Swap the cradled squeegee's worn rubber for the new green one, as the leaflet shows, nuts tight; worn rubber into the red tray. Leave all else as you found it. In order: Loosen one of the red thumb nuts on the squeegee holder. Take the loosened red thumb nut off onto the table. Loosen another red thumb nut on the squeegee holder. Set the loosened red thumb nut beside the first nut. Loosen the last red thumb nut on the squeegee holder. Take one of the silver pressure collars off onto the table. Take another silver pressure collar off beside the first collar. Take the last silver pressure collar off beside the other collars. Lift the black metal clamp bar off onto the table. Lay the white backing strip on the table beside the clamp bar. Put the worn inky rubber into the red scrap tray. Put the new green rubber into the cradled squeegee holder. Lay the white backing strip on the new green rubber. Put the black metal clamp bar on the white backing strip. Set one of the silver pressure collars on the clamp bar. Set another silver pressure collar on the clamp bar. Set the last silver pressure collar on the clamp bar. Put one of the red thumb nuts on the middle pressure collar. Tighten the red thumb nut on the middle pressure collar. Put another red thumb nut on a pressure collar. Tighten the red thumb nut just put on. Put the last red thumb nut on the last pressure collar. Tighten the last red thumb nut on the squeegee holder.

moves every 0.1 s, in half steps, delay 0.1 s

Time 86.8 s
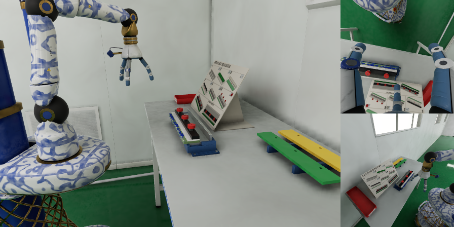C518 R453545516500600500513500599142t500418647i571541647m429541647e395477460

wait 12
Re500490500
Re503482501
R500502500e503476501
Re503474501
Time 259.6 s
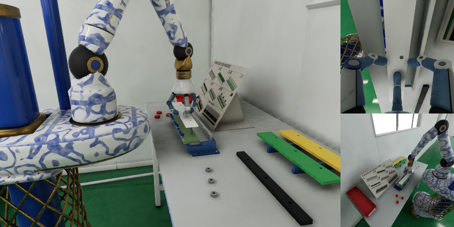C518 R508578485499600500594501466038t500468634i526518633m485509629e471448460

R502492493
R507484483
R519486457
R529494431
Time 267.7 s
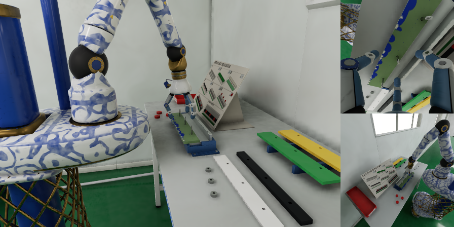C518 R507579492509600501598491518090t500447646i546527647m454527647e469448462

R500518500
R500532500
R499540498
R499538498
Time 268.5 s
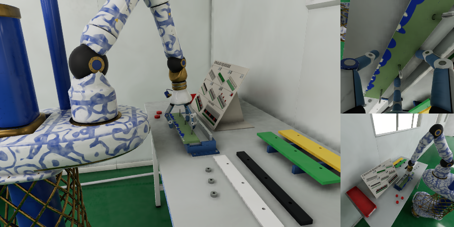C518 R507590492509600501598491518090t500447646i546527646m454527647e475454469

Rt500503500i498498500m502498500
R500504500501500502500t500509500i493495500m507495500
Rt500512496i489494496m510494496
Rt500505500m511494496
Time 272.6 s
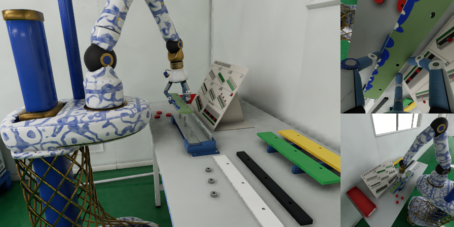C518 R505574534508600502598491518058t500453645i525520642m475520642e464445505

B508557500
B508556500
B508554501
B507552501
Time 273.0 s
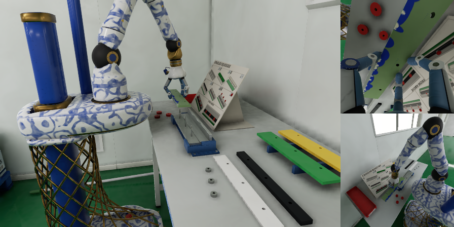C518 R504574559508600502598491518058t500453645i525520642m475520642e463445529

B507549500
B506544500
B505539500
B505534500
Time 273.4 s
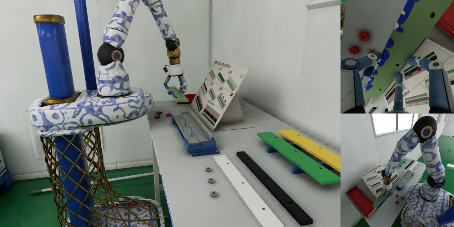C518 R502574579508600502598491518058t500453645i525520642m475520642e462445548

B504528500
B503522500
B502515500
B501508500
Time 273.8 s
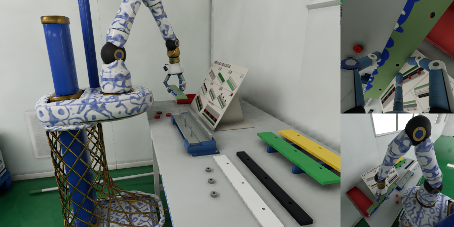C518 R502574590508600502598491518058t500453645i525520642m475520642e462445558

hold
hold
hold
hold
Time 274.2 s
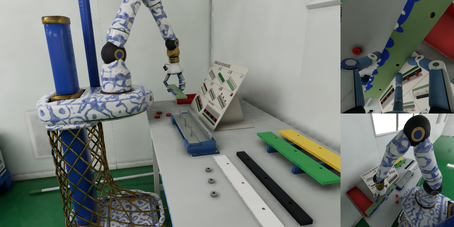C518 R502574591508600502598491518058t500453645i525520642m475520642e462445558

R501498504500506500500
R506498511500516500500
R511498519500530500500
R516498528497542499500
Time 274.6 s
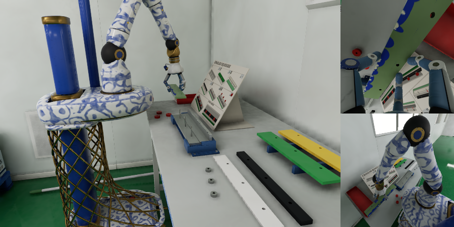C518 R502574593508600501599491510058t500453645i525520642m475520642e462446561

R519498536497552499500
R520500538499556498500
R521500537499558498500
R521498537499558496500
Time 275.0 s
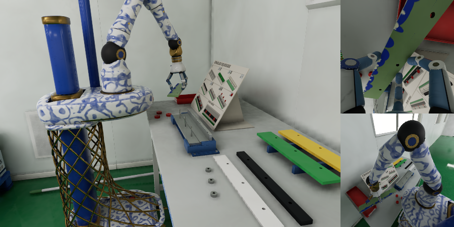C518 R506574600509600497596491472058t500453645i525520642m475520642e461450569

R520498540499558496500
R520498540499558498500
R522500539499558498500
R523500536499558498500
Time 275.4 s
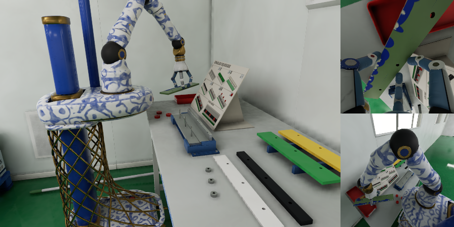C518 R511574608507599492575489435058t500453645i525520642m475520642e461456578

R525498536499558498500
R529498534499558496500
R530500532499558496500
R535500532499556498500
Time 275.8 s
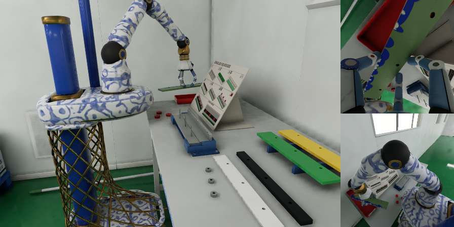C518 R516574616504599488540487409058t500453645i525520642m475520642e463463586

R556498538499538498500
R580500542499518498500
R598508538
R602518526502500499500
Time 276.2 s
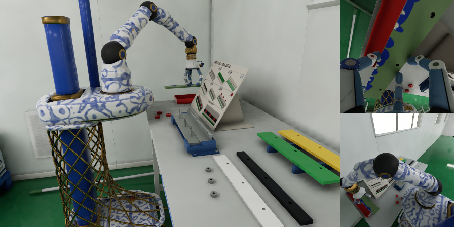C518 R530574624501599486517486403058t500453645i525520642m475520642e472477592

R584540515
R558560509
R529556505
R511540500
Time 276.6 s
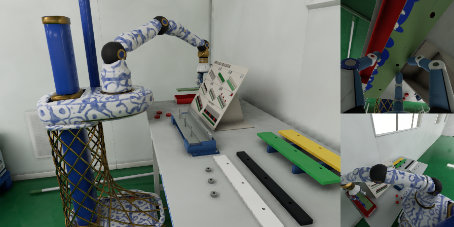C518 R545583627501599486517486403058t500453645i525520642m475520642e483493593

R502518499
R500504500
R500498500502500499500
hold
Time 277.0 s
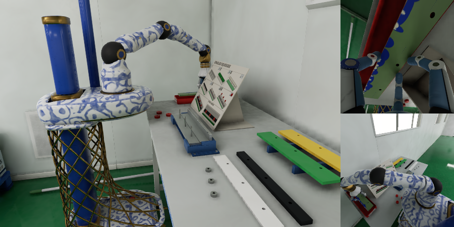C518 R546587627502599486518486403058t500453645i525520642m475520642e484494593

hold
R500500500
R503500501
R506502504
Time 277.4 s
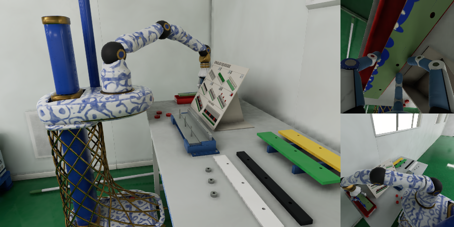C518 R546587628502599487518487402058t500453645i525520642m475520642e484494593

R508504506
R508506506
R508504504
R505506502
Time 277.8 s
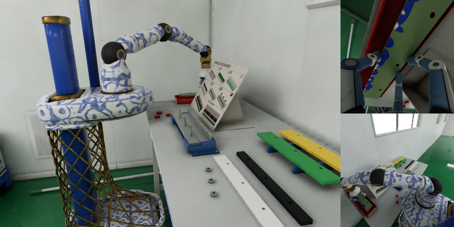C518 R548588629502599487518486403058t500453645i525520642m475520642e485498593

R503508503
R503508503
R501508502
R500510500
